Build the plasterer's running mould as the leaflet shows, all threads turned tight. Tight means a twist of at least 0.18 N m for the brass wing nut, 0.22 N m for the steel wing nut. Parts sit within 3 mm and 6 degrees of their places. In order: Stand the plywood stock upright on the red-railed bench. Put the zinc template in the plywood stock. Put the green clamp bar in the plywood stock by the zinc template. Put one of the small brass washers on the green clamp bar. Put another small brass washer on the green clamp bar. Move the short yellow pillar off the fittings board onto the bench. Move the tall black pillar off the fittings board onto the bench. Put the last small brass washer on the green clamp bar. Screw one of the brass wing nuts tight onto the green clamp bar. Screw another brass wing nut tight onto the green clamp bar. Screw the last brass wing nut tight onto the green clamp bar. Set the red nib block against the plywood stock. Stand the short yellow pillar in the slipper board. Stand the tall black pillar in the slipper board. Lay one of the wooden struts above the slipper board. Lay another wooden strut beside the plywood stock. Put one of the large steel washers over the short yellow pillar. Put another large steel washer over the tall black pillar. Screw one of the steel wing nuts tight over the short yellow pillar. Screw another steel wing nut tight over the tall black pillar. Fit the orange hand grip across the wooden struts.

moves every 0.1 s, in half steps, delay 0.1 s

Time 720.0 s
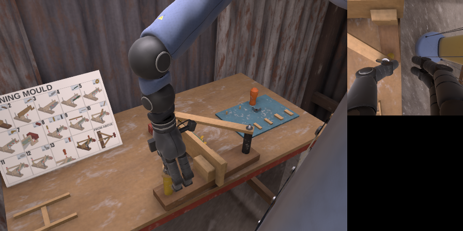C536 R494657388513599499544494410029t500474676i515526678m485526678e551520451

R462500530
R478500541500502500500t500498500
R497498547
R519498542501502502500t500496501e548494515
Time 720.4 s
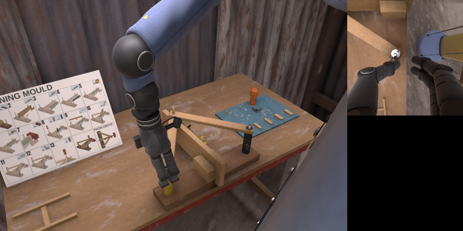C536 R487658395513599499543493410026t500476676i515526678m485526678e553520452

R538498529t500496501e551494514
R548498509t500496501e549498515
R547498488500502500500t500497501e537502510
R540498469
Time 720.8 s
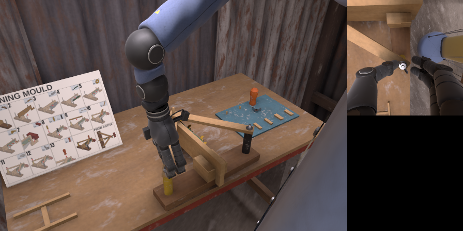C536 R495658400512599499543494410032t500471677i515526678m485526678e562518454

R524498454t500501500
R503498448t500503499
R480498450t500504499
R464498462499502498500t500504499
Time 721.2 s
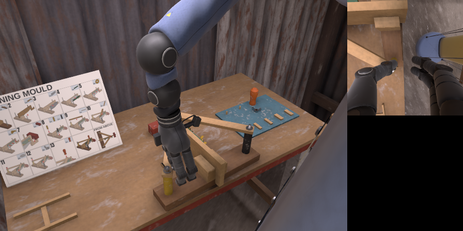C536 R498658390512599499542494409033t500470677i515526678m485526678e557520453

R453498480t500504499
R450500502t500503499e471500491
R455500524501500502500
R473498539501502502500t500498500
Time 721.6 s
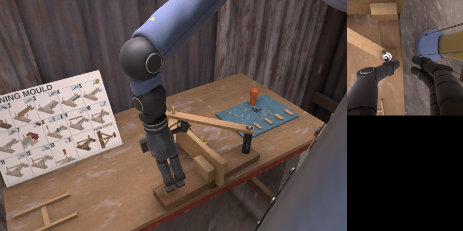C536 R489658389513599498541493409027t500476676i515526678m485526678e550520451

R495498548t500497501
R515498543t500496501
R529498528t500496502
R525498510502502499500t500496501
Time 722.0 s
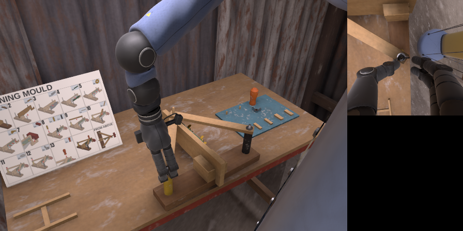C536 R490658399512599498540493409029t500474676i515526678m485526678e558520453

R509498495t500497501
R499492490501502502500
R497480492500500506500e523486505
R496474499501500510500i500496500m500495500
